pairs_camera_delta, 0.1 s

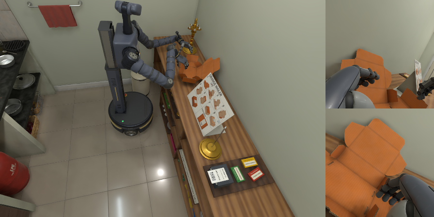R 179 -393 1610, 2 55 83, 99 10 -9, 49, tips 15 15 124, 21 79 125, 4 79 125, -13 80 122, -27 81 109. L 225 -572 1733, -15 93 -32, -94 -3 34, 96, tips 15 11 123, 21 -105 124, 4 -105 125, -13 -106 122, -28 -102 103. Base. Camera 1186, 7 -59 -80

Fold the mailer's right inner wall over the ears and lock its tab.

R: position x=+1 y=-19 z=+17 rotation rx=-0.4 ry=-6.7 rz=+6.1 grip=-1 thumb thumb_x=+0 thumb_y=+0 thumb_z=+0 index index_x=+0 index_y=+0 index_z=+0 ring ring_x=+0 ring_y=+0 ring_z=+0 little little_x=+0 little_y=+0 little_z=+0 | L: position x=+0 y=-8 z=+2 rotation rx=+0.0 ry=+0.1 rz=+0.1 thumb thumb_x=+0 thumb_y=+1 thumb_z=+0 index index_x=+0 index_y=+0 index_z=+0 middle middle_x=+0 middle_y=+1 middle_z=+1 ring ring_x=+0 ring_y=+1 ring_z=+0 little little_x=-1 little_y=-1 little_z=-1 | base forward=+0 left=+0 turn_left=+0.0
